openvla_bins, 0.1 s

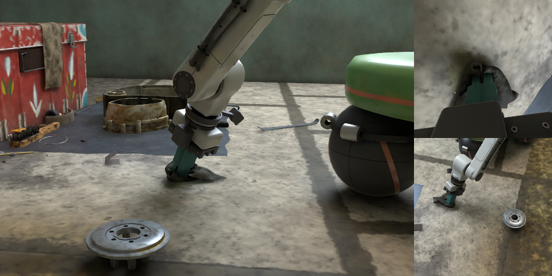R -54 66 973, -34 79 51, -66 -58 47, 4. Camera 326, 1 -97 -25

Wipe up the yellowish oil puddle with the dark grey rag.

133 129 123 128 128 128 3
